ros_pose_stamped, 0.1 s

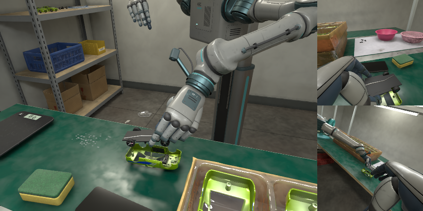R 435 74 282, -16 37 -92, 40 87 28, 93, tips 15 -10 122, 21 103 119, 4 105 123, -13 105 119, -28 101 98. L 605 526 101, 46 -34 -82, -60 -80 -1, 26, tips 15 -15 123, 15 -76 123, 6 -35 85, -8 -31 76, -18 -32 68. Camera 750 894 392, -34 -81 -48, -91 40 -3
right_pose: {position: {x: 0.4355, y: 0.0741, z: 0.2816}, orientation: {x: -0.187, y: -0.961, z: -0.169, w: 0.116}}
right_gripper: {position: 0.0931}
right_thumb: {thumb_x: 0.0148, thumb_y: -0.0097, thumb_z: 0.1220}
right_index: {index_x: 0.0213, index_y: 0.1034, index_z: 0.1191}
right_middle: {middle_x: 0.0039, middle_y: 0.1051, middle_z: 0.1229}
right_ring: {ring_x: -0.0126, ring_y: 0.1054, ring_z: 0.1195}
right_little: {little_x: -0.0284, little_y: 0.1015, little_z: 0.0984}
left_pose: {position: {x: 0.6046, y: 0.5262, z: 0.1015}, orientation: {x: 0.905, y: -0.305, z: 0.283, w: 0.091}}
left_gripper: {position: 0.0259}
left_thumb: {thumb_x: 0.0147, thumb_y: -0.0147, thumb_z: 0.1225}
left_index: {index_x: 0.0150, index_y: -0.0761, index_z: 0.1233}
left_middle: {middle_x: 0.0064, middle_y: -0.0352, middle_z: 0.0846}
left_ring: {ring_x: -0.0083, ring_y: -0.0310, ring_z: 0.0758}
left_little: {little_x: -0.0181, little_y: -0.0319, little_z: 0.0680}

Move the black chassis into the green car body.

right_pose: {position: {x: 0.4358, y: 0.0737, z: 0.2814}, orientation: {x: -0.187, y: -0.961, z: -0.169, w: 0.116}}
left_pose: {position: {x: 0.6027, y: 0.5306, z: 0.1026}, orientation: {x: 0.899, y: -0.319, z: 0.286, w: 0.094}}
left_gripper: {position: 0.0110}
left_thumb: {thumb_x: 0.0148, thumb_y: -0.0174, thumb_z: 0.1223}
left_index: {index_x: 0.0154, index_y: -0.0730, index_z: 0.1232}
left_middle: {middle_x: 0.0063, middle_y: -0.0351, middle_z: 0.0850}
left_ring: {ring_x: -0.0083, ring_y: -0.0309, ring_z: 0.0753}
left_little: {little_x: -0.0178, little_y: -0.0322, little_z: 0.0686}
